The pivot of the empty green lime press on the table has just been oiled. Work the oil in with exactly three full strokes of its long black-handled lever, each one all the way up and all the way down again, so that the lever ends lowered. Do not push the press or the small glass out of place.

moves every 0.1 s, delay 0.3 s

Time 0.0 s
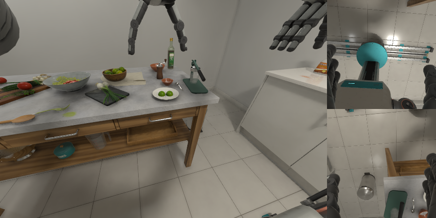C535 R599508342500600500403500475126t500425645i523574647m500574647r477574647e612484265 L493509335500600500597500525126t500576645i523426647m500426647r477426647e446492280

hold
R500497500 L500498500e500498500
R500491500e500491500 L500491500e500491500
R500483500e500483500 L500483500e500483500
R500477500e499478500 L500477500e502480501
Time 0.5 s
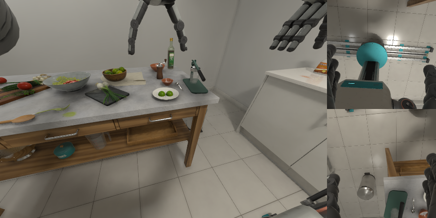C535 R599508342500600500403500475126t500425645i523574647m500574647r477574647e612484265 L493509335500600500597500525126t500576645i523426647m500426647r477426647e446492280

R500474499e498477501 L500474500e506478499
R500475500e498478501 L500475500e506478497
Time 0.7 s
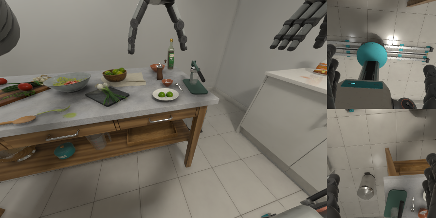C535 R599507342500600500403500475126t500425645i523574647m500574647r477574647e612484265 L493508335500600500597500525126t500576645i523426647m500426647r477426647e446492279

R500479500e499480501 L500478500e501479499
R500481500e501480500 L500480500e499480501
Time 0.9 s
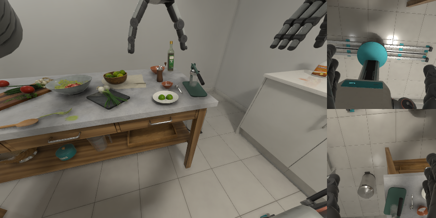C535 R599507342500600500403500475126t500425645i523574647m500574647r477574647e612483265 L493508335500600500597500525126t500576645i523426647m500426647r477426647e446492280

R500483500e502480499 L500483500e496481503
R500488500e503484498 L500489500e492482501
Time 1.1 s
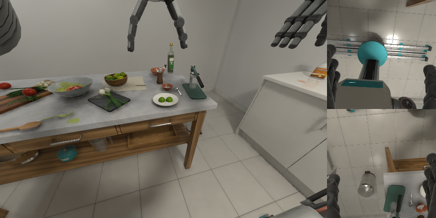C535 R599506342500600500403500475126t500425645i523574647m500574647r477574647e611484265 L493507335500600500597500525126t500576645i523426647m500426647r477426647e448493279

Le495490500
hold
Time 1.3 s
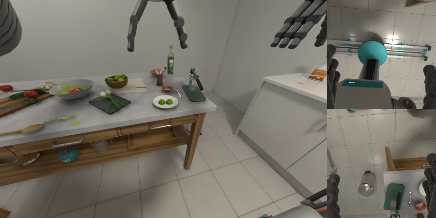C535 R599506342500600500403500475126t500425645i523574647m500574647r477574647e611484265 L493507335500600500597500525126t500576645i523426647m500426647r477426647e448493279

hold
hold
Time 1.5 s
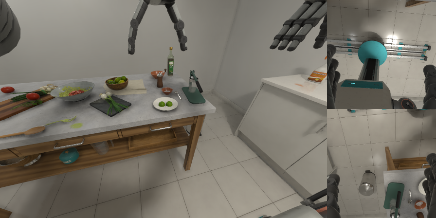C535 R599507342500600500403500475126t500425645i523574647m500574647r477574647e612484265 L493508335500600500597500525126t500576645i523426647m500426647r477426647e446492280

hold
B500498501
